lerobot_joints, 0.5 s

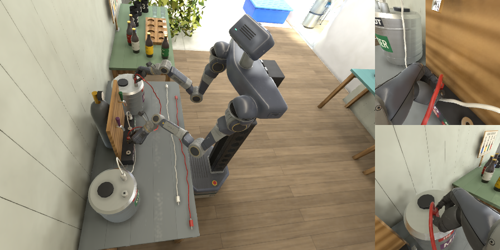R joints 13 19 -1 107 -7 -70 58, 573 -311 1033, 59 28 -76, 51 -86 8, 5, tips 19 33 124, 16 60 125, 7 45 63, -10 43 56, -22 42 51. L joints -6 30 -42 63 -34 -68 136, 619 43 854, 62 -28 -74, -42 -91 -1, 4, tips 18 -35 124, 15 -62 125, 6 -45 63, -10 -43 56, -22 -42 51. Torso joints 649. Base. Camera 458 699 1913, -17 -57 -80, -98 12 13
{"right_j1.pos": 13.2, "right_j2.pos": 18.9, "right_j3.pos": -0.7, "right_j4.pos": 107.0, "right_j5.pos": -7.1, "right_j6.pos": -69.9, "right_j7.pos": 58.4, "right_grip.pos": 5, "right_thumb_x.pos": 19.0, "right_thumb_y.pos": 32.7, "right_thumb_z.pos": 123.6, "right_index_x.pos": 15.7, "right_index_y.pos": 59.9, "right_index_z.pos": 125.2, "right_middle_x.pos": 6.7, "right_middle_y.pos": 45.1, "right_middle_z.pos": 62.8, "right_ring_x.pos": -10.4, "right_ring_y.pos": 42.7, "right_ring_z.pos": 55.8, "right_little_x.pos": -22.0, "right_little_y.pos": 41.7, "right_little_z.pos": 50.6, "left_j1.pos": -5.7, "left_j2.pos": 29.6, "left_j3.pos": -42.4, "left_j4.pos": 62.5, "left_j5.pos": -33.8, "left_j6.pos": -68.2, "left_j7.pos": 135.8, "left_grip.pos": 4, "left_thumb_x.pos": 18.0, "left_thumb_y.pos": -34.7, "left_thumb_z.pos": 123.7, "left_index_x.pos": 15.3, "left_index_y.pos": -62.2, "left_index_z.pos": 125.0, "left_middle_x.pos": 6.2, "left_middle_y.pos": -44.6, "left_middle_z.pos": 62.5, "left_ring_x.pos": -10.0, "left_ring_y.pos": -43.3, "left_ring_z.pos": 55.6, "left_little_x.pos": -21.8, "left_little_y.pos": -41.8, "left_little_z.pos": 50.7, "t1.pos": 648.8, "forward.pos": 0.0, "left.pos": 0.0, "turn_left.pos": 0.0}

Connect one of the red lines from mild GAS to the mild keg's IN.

{"right_j1.pos": 17.5, "right_j2.pos": 13.2, "right_j3.pos": -1.1, "right_j4.pos": 105.0, "right_j5.pos": 2.7, "right_j6.pos": -56.9, "right_j7.pos": 41.0, "right_grip.pos": 0, "right_thumb_x.pos": 20.7, "right_thumb_y.pos": 70.2, "right_thumb_z.pos": 103.8, "right_index_x.pos": 23.7, "right_index_y.pos": 22.2, "right_index_z.pos": 103.2, "right_middle_x.pos": 6.6, "right_middle_y.pos": 45.2, "right_middle_z.pos": 62.8, "right_ring_x.pos": -10.6, "right_ring_y.pos": 43.0, "right_ring_z.pos": 55.7, "right_little_x.pos": -21.5, "right_little_y.pos": 41.7, "right_little_z.pos": 50.4, "left_j1.pos": -0.9, "left_j2.pos": 26.8, "left_j3.pos": -49.1, "left_j4.pos": 59.6, "left_j5.pos": -41.7, "left_j6.pos": -58.8, "left_j7.pos": 134.0, "left_grip.pos": 0, "left_thumb_x.pos": 20.3, "left_thumb_y.pos": -72.4, "left_thumb_z.pos": 102.8, "left_index_x.pos": 23.3, "left_index_y.pos": -23.3, "left_index_z.pos": 104.0, "left_middle_x.pos": 6.1, "left_middle_y.pos": -44.5, "left_middle_z.pos": 63.3, "left_ring_x.pos": -10.2, "left_ring_y.pos": -43.2, "left_ring_z.pos": 55.7, "left_little_x.pos": -21.4, "left_little_y.pos": -41.8, "left_little_z.pos": 51.4, "t1.pos": 647.0, "forward.pos": 0.0, "left.pos": 0.0, "turn_left.pos": 0.0}
